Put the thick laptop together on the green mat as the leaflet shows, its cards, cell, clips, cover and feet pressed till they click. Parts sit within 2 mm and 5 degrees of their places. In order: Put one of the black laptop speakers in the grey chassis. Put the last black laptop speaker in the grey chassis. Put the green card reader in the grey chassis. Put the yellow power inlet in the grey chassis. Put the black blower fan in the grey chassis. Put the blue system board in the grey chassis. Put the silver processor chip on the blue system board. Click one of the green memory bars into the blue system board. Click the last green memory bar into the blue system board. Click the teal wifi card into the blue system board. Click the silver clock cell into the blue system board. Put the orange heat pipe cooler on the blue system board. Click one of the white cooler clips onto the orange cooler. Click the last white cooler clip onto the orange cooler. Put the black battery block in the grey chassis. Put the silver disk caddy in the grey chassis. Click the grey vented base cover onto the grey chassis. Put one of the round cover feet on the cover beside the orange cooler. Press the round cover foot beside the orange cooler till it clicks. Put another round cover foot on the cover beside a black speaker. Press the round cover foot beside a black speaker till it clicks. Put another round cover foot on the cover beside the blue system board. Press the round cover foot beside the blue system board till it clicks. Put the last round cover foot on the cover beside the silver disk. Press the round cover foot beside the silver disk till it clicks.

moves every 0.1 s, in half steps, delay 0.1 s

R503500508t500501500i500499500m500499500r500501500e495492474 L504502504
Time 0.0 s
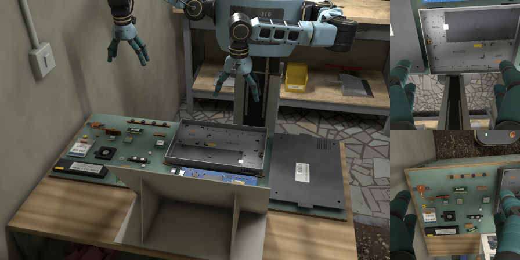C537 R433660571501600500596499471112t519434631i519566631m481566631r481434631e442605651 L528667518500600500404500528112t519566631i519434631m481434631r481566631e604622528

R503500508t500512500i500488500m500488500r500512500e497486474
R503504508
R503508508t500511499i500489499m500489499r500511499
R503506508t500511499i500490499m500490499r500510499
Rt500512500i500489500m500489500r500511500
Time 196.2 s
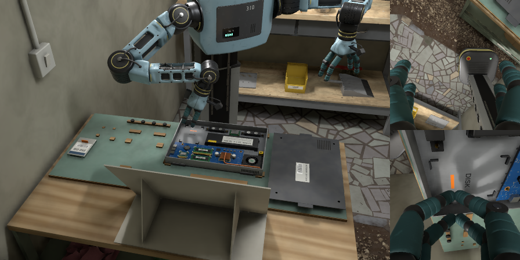C537 R486716548464593498477489403000t518494630i519507631m481507630r481494631e429660559 L626677566500600500407500464112t519566631i519434631m481434631r481566631e656632638

hold
R498500502
R498492502e511498493 L498492502e498492478
R498476502e511482493 L498474502e498476478
R498456502e511464493 L498454504e498458478
R498442502e511452491 L498440504e498446478
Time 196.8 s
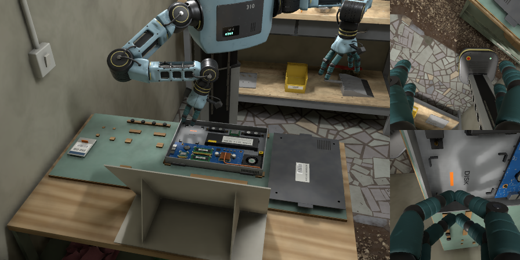C537 R486714548464593498477489403000t518493630i519507631m481508630r481494630e429659559 L626675565500600500407500464112t519566631i519434631m481434631r481566631e656630638

R498436502e511450491 L498436504e498442478
R498442502e511452491 L498440504e498444478
R498448502e511456493 L498446502e498448478
R498460502e511458493 L498458502e498450478
R498474502r500503499e511472493 L498474502e498464478
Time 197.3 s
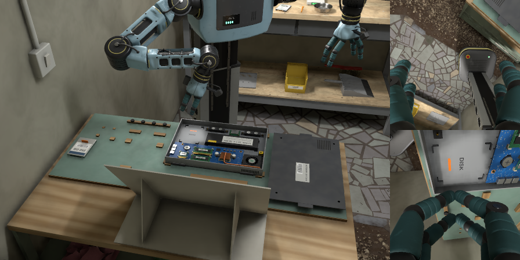C537 R486701548464593498477489403000t518493630i519506631m481508630r481494630e429647559 L626662566500600500407500464112t519566631i519434631m481434631r481566631e656619638

hold
hold
Ri500497499
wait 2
R490494497500496500500t500499500i500499499m500499499r500501499
R477488490500490500500t500488501i500511501m500510501r500490501
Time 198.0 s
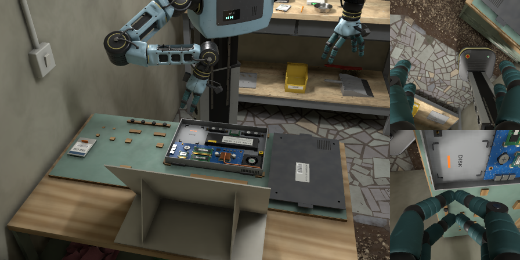C537 R486699548464593498477489403000t518493630i519507631m481508630r481494630e429643559 L626660566500600500407500464112t519566631i519434631m481434631r481566631e656614638

R451488475500478500500t500475501i500525501m500523501r500476501
R426494459502466500500t500473501i500529501m500527501r500471501
R400502448502454502500t500481500
R384506443502446502500t500492499i500511499
R376508444502442502500i500504499
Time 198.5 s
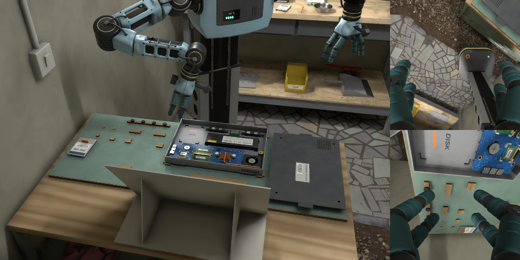C537 R473697540465593492498491400054t518464632i519534632m481533631r481467632e420631565 L626660566500600500407500464112t519566631i519434631m481434631r481566631e656614638

R372510447502442502500
R369514453502442502500t500501500i500499500
R367516457502442502500
R366520463502440504500
R366522469502440504500
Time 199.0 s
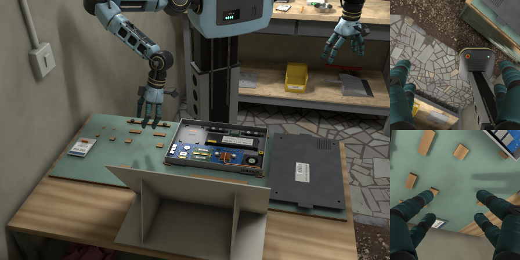C537 R447700529470593481539494408055t518464631i519536631m481536631r481464631e413606580 L626660566500600500407500464112t519566631i519434631m481434631r481566631e656614638

R365526478500442504500
R366530483500442504500e503478514
R364534490500442504500
R367538493502442504500r500501500
R367540499502444504500
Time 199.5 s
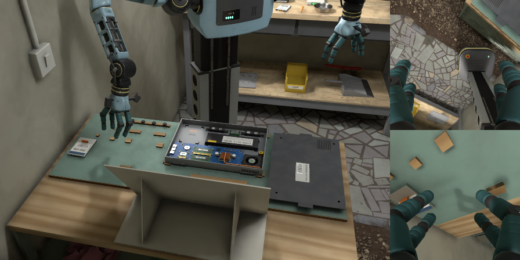C537 R418706524478593471574496433055t518465631i519535631m481536631r481464631e414595588 L626660566500600500407500464112t519566631i519434631m481434631r481566631e656614638

R372542505500446502500
R392536507498456502500e509516447
R410528507496466504500e497532470 L500502504
R426522507499474506500e479550514
R437520508498476504500e470562541
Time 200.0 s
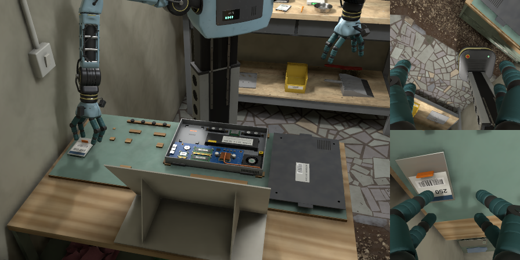C537 R395713524487593466592499461055t518465631i519535631m481536631r481464631e416595581 L626660565500600500407500464112t519566631i519434631m481434631r481566631e656614638

R446518507500478502500
R458516506500482500500
R474510505500488500500
hold
hold
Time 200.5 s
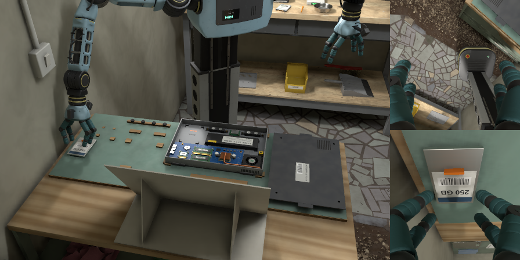C537 R386717525491593464596499473055t518465631i519535631m481536631r481464631e410605590 L625660566500600500407500464112t519566631i519434631m481434631r481566631e656614638

hold
hold
hold
R496500502
R496504502
R496512502498500502500
